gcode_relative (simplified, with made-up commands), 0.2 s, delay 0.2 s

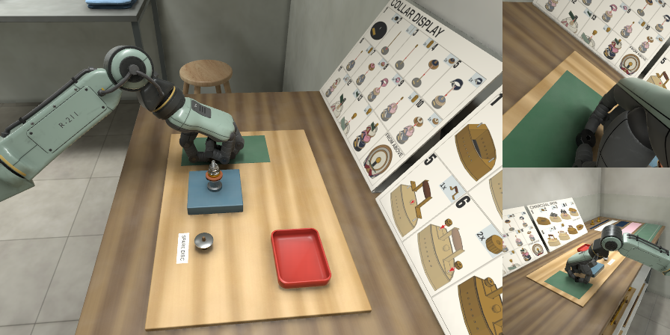R 793 223 8, 5 -1 -100, 98 -20 5, 9, tips 23 36 128, 24 73 131, 8 54 76, -14 52 68. Camera 685 -341 480, 24 72 -65, 96 -30 3

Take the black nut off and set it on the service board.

G91 G1 X0.0 Y0.0 Z0.0 A0.0 B0.0 C0.0 S6.2
M100 (thumb) -0.8 -8.3 4.6
M100 (index) -1.9 9.9 5.1
